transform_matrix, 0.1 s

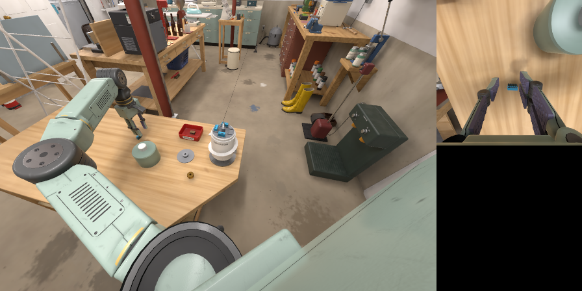R 872 61 68, 0 -2 -100, -67 74 -1, 40. Base. Camera 226 -36 550, 59 -30 -75, -45 -89 0
matrix: -0.741 -0.671 -0.003 0.872 -0.671 0.741 -0.018 0.061 0.014 -0.011 -1.000 0.068; gripper: 0.040
base: 0.000 0.000 0.000

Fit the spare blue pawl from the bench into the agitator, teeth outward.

matrix: -0.755 -0.655 -0.004 0.873 -0.655 0.755 -0.004 0.064 0.005 0.000 -1.000 0.067
